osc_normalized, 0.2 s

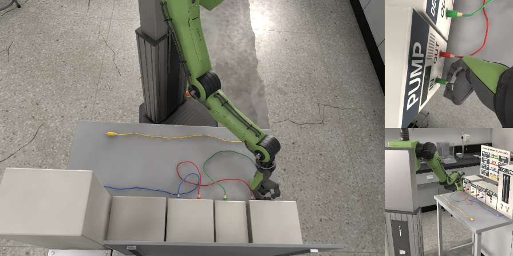R 670 -295 40, 87 5 -50, -45 -36 -82, 0, tips 18 37 105, 23 53 107, 6 44 63, -11 43 56. Base. Camera 545 -715 1008, -24 40 -88, 76 65 9

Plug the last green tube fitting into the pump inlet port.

[-0.064, 0.043, -0.019, 0.011, 0.023, -0.003, 1.00, -0.008, -0.074, 0.023, -0.016, 0.083, 0.020, 0.000, -0.005, 0.043, 0.004, -0.007, 0.029, 0.002, 0.000, -0.003]
